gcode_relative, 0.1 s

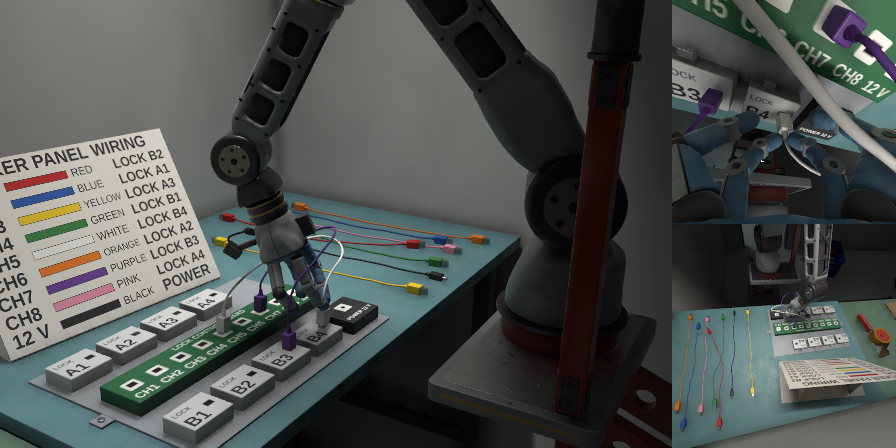R 642 92 53, -36 -18 -91, 44 -90 0, 47, tips 18 -31 131, 18 32 130, -18 11 146, -18 -10 146. Base. Camera 50 986 533, 50 -81 -31, -85 -53 1

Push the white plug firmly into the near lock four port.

G91 G1 X0.0 Y0.0 Z0.0 A0.0 B0.0 C0.0 S47.0
M100 (middle) 0.0 -1.6 -0.8
M100 (ring) 0.0 1.0 -0.4
